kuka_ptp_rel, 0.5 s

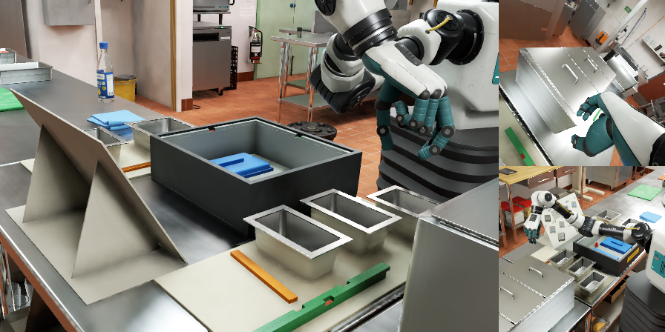R joints 50 66 77 85 -107 -41, 436 -556 1194, 1 -1 -100, 76 65 1, 34, tips 14 22 124, 24 71 125, 7 72 125, -10 40 66, -22 39 59. Torso joints 398. Base. Camera 965 -987 1395, -87 34 -35, 34 94 4

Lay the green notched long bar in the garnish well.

PTP_REL {A1 -11.13, A2 5.18, A3 -0.22, A4 6.44, A5 9.32, A6 -0.05}
GRIP(34.6)
